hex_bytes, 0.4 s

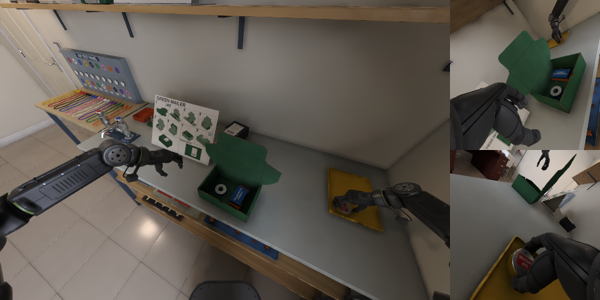R 518 635 281, -5 100 2, -90 -5 43, 49, tips 13 13 104, 21 74 106, 5 76 106, -8 34 49, -18 33 44. L -201 462 354, 14 99 10, -83 17 -53, 48, tips 13 -9 104, 18 -70 105, 3 -70 105, -11 -71 102, -23 -72 92. Base. Head 0 45. Camera 654, 0 71 71, 100 0 0

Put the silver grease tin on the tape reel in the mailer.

7FB8215C380080080092F80E7FF80980080080080080080080180B7F17FD80D7F9800800800800800800662800800800800800800800800800800800800800800800800800800800800
